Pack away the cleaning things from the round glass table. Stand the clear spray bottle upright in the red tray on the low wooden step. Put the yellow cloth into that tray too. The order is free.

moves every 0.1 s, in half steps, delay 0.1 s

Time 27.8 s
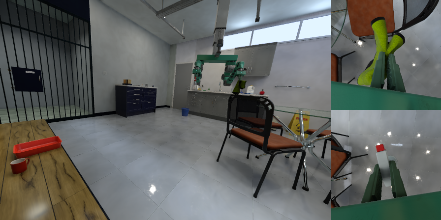C511 R600460647486591462406500535017e638461738 L737461613495593462401500513007e754457713

B506435461
B506439464
B505445467
B504454472
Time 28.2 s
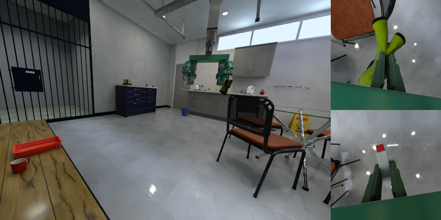C511 R564459663481591464411500545017e612461750 L696461613490592463403500525007e725458712

B503463477
B502473484
B502484491
B502494496
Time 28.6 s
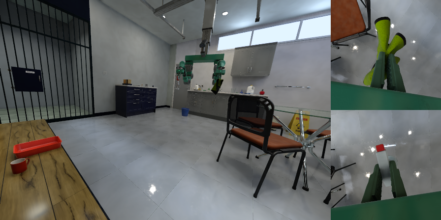C511 R546460673479591465414500551017e598461758 L674461616488592463405500531007e707458713

B504498497
B508497495
B514493491
B521490487
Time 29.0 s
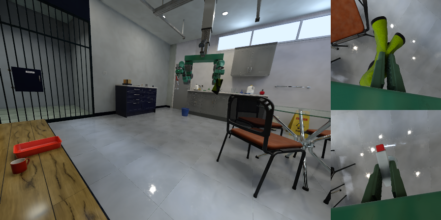C511 R544460673479592466415500552017e595461758 L671461614487592463405500532007e704458711

B527487484
B532484481
B536481477
B540479474
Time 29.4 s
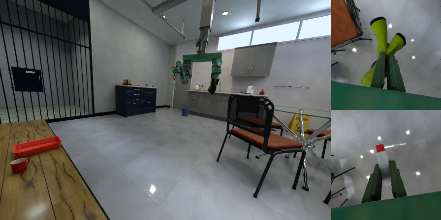C511 R530460670477591467417500556017e587461753 L655461605486592464407500537007e693458701

B545477471
B549475469
B552473467
B555471465
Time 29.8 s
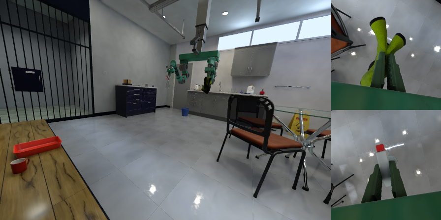C511 R507460668474591469423500563017e572461745 L625461591482592465411500545007e673458685

B558470463
B561468461
B563467460
B564466459
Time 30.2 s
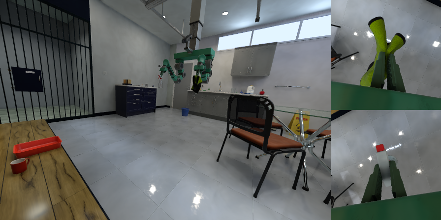C511 R477460667471591472430500572017e551461737 L586461578479592468416500555007e645458666

B566465458
B566465458
B566465458
B565466458
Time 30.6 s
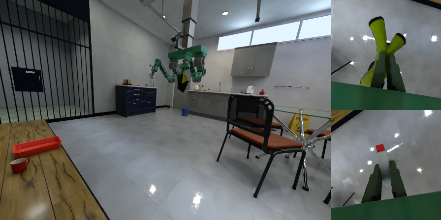C511 R444460670468591476440500580017e526461731 L541461568475592471424500565007e611458648

B564466459
B563467460
B561468462
B560469462
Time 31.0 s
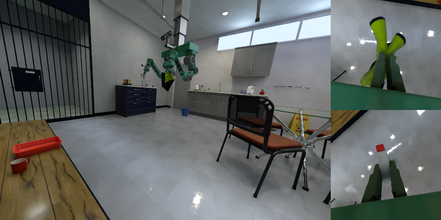C511 R412460678465591480450500587017e501461728 L496461565471592474432500573007e575458635

B556471464
B553472466
B550474469
B546477471
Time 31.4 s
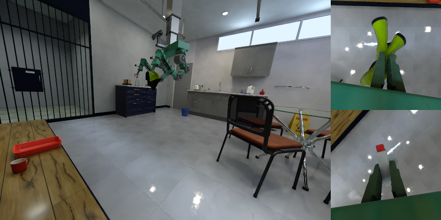C511 R386460687463591484459500591017e479461727 L457461566469592477440500580007e542458627

B542479473
B537481476
B532484480
B528486483
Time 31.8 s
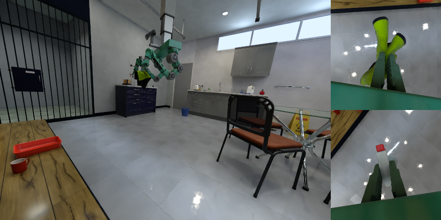C511 R367460696462591487467500594017e463461729 L429461569467592480447500585007e518458624

B522489486
B516492489
B511495493
B506497497
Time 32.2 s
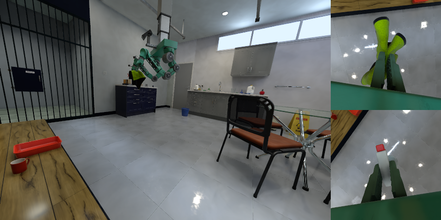C511 R359460701461592488470500595017e454461730 L415461572466592481450500587007e504458623

B503500499
B504502498
B509504495
B514506493
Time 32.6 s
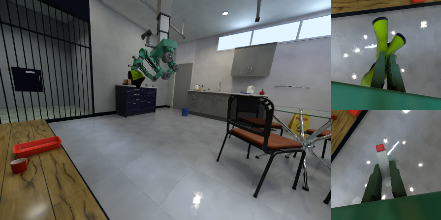C511 R358460701461592489471500596017e452461730 L414461571466592481451500587007e502458622

B518508491
B522510490
B527512488
B531514486
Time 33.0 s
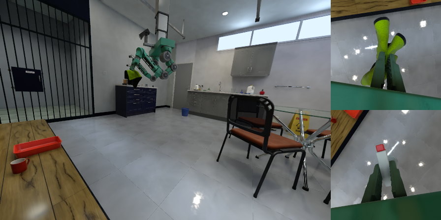C511 R353460698461592489473500596017e448461724 L406461567466592482453500588007e495458616

B535515483
B538516482
B541518480
B545520479
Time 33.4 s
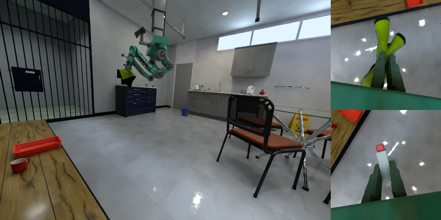C511 R341460691461591492478500598017e440461714 L387461558465592484458500591007e481458603

B549521477
B551522476
B555523474
B557524473
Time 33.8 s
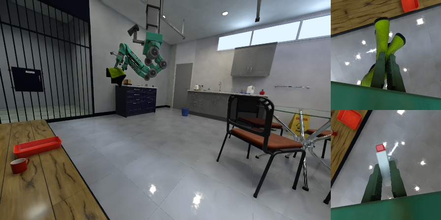C511 R327460684460591494485500599017e427461700 L363461548464592486464500593007e461458587

B560526472
B562527471
B564527469
B566527468
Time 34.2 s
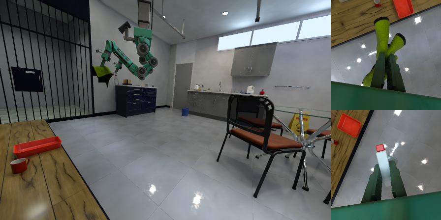C511 R309460677460592498494500600017e410461685 L333461538463592489472500596007e434458569

B568528468
B569529468
B569530468
B570530467
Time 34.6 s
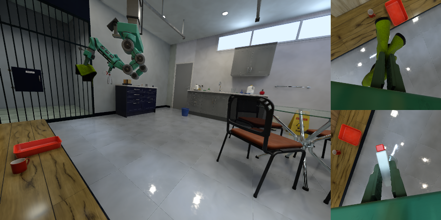C511 R287460671460591502503500600017e389461669 L298461530462592493481500598007e402458552

B570529467
B571529466
B571530467
B570530467
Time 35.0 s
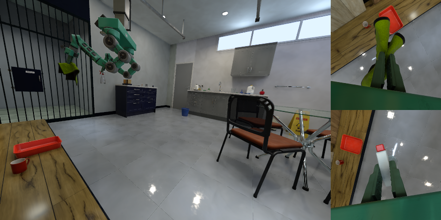C511 R267460667460591505512500599017e366461655 L266461526462592496490500600007e367458536

B568529468
B567528468
B566527469
B566527469
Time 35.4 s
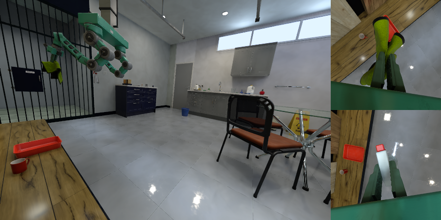C511 R242460664461592510523500597017e341461643 L225461525461592501501500600007e332458525

B563527470
B561526471
B558525473
B556524474
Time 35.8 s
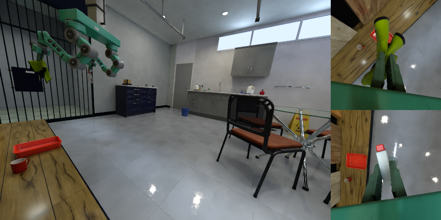C511 R221460664462591513531500595017e318461634 L192461527462592504510500600007e298458518

B553523475
B550521476
B546520478
B542519480
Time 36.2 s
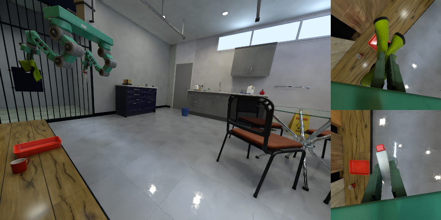C511 R204460666463591516538500592017e298461629 L165461531462592507517500599007e268458514

B539517481
B536515483
B533514485
B528513487
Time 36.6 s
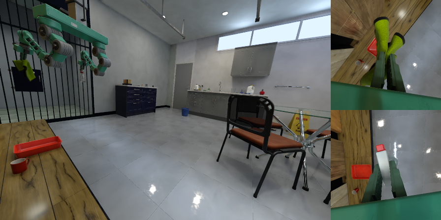C511 R191460668464591518543500590017e283461625 L145461535462592509523500597007e247458512

B524511489
B519509490
B515507492
B511505495
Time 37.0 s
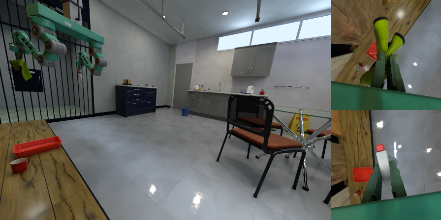C511 R184460669464591519546500589017e273461624 L133461538463592510526500597007e233458512

L502500499 B507503497
hold
hold
hold
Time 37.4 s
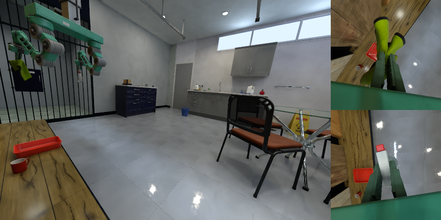C511 R182460670465592519547500588017e270461623 L131461539463592511527500596007e229458512

hold
hold
hold
hold
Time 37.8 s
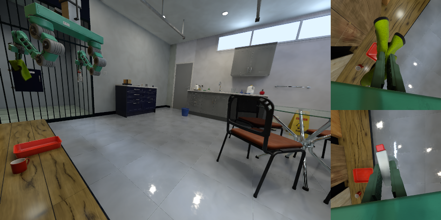C511 R182460670465592519547500588017e270461623 L131461539463592511526500596007e229458512

hold
hold
hold
hold
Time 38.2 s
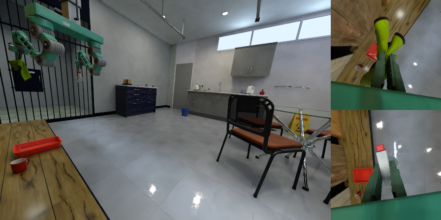C511 R182460670465592519547500588017e270461623 L131461539463592511526500596007e229458512

hold
hold
hold
R500502500 L500504500
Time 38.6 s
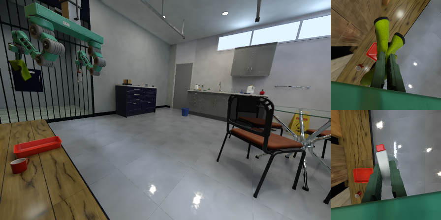C511 R182460670465592519547500588017e270461623 L131461539463592511526500596007e229458512

R500510500e500510500 L500510500e500510500
R500520500e500520500 L500520500e500520500
R500528500e498530501 L500528500e498530501
R500536500e500536500 L500536500e500536500
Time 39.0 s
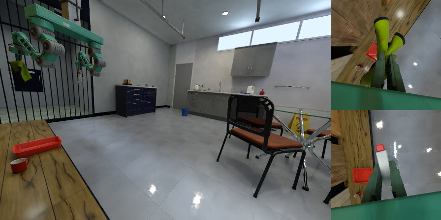C511 R182463670465592519547500588017e270463623 L131464539463592511526500596007e229460512

R500544500e502542499 L500544500e502542499
R500552500e504548499 L500552500e504546499
R500552500e502550499 L500552500e502550499
R500550500e500550500 L501550502e500550500
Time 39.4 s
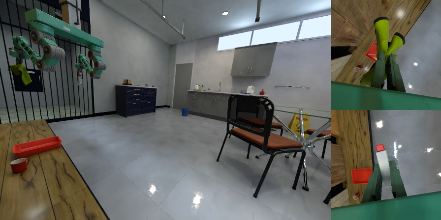C511 R182473670465592519547500588017e270472623 L131474539463592511527500596007e230468512

R500546500e500548500 L501548502e500548500
R500546500e500546500 L500546500e500546500
R500544500e500544500 L500544500e500546500
R500544500e500544500 L500544500e500546500
